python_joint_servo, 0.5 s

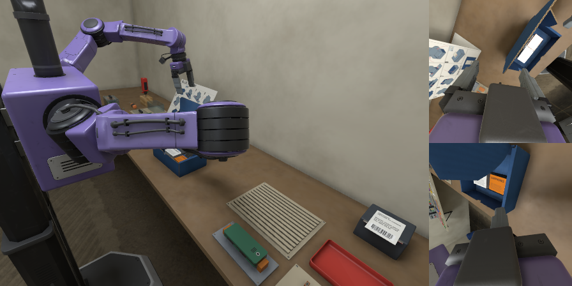R joints 111 54 52 118 -43 -41 24, 428 -85 123, -2 65 -76, 37 -70 -60, 0. L joints 137 32 55 90 -30 -88 4, 555 143 336, 19 -8 -98, -91 -39 -14, 91. Torso joints 755. Base. Camera 30 -711 563, 57 68 -46, 78 -63 5
right.servo_j([1.930, 0.947, 0.901, 2.064, -0.746, -0.718, 0.420])
right.gripper.move(0.000)
left.servo_j([2.391, 0.552, 0.956, 1.570, -0.518, -1.541, 0.063])
left.gripper.move(0.091)
torso.move(0.755)
base.move(0.000, 0.000, 0.000)

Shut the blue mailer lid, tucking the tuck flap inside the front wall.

right.servo_j([1.989, 0.774, 0.767, 2.062, -0.803, -0.591, 0.803])
left.servo_j([2.295, 0.307, 0.956, 1.357, -0.530, -1.554, 0.148])
